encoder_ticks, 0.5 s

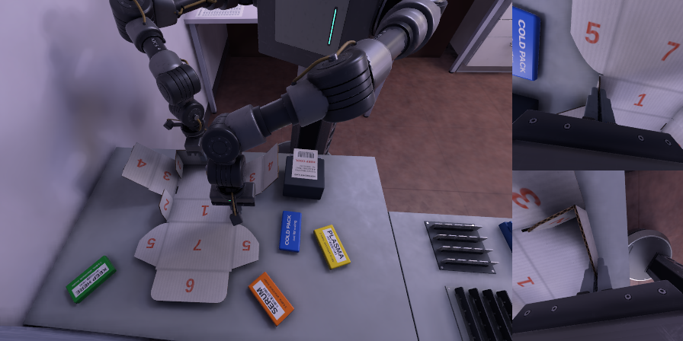R joints 95 19 -113 97 -68 2 47, 519 -149 48, 0 0 -100, -86 -52 0, 3. L joints 96 -2 -122 58 -65 23 4, 622 71 60, -1 -1 -100, 52 -86 1, 3. Torso joints 711. Base. Camera 829 312 701, -45 -35 -82, -56 83 -5
3129,2259,767,3148,1270,2075,2578,3,3140,2023,661,2706,1312,2306,2097,3,711,0,0,2048

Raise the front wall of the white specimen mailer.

3118,2258,761,3136,1276,2071,2575,0,3198,2005,697,2974,1273,2082,2340,3,709,0,0,2048
